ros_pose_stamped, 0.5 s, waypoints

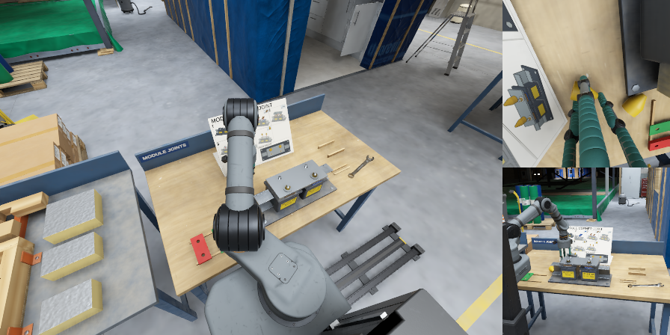R 574 -142 830, 0 0 -100, -90 -44 0, 48. Base. Camera 9 132 1637, 58 -31 -76, -47 -88 0
pose: {position: {x: 0.5738, y: -0.1419, z: 0.8303}, orientation: {x: 0.850, y: -0.527, z: -0.002, w: 0.002}}
gripper: {position: 0.0476}
base: {forward: 0.0000, left: 0.0000, turn_left: 0.000}

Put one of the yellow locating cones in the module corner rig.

pose: {position: {x: 0.5501, y: -0.1744, z: 0.9056}, orientation: {x: 0.927, y: -0.332, z: -0.137, w: 0.108}}
gripper: {position: 0.0357}
base: {forward: 0.0000, left: -0.0002, turn_left: 0.000}
